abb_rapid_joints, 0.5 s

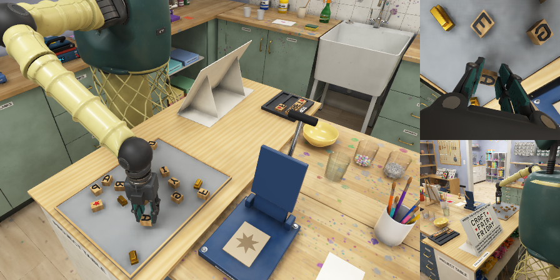R joints 118 62 29 80 113 59 -115, 735 -672 56, 0 0 -100, 87 49 0, 33. Torso joints 755. Base. Camera 1212 -1014 770, -46 64 -62, 81 58 0
MoveAbsJ [118.2,61.5,28.9,79.5,112.5,58.8,-115.2], vmax, fine, tool0;
g_MoveTo 32.7;
Set_torso [755.2];
Set_base [0.0,0.0,0.0];

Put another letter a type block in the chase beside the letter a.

MoveAbsJ [122.8,60.8,27.7,83.6,111.5,61.1,-109.7], vmax, fine, tool0;
g_MoveTo 23.9;
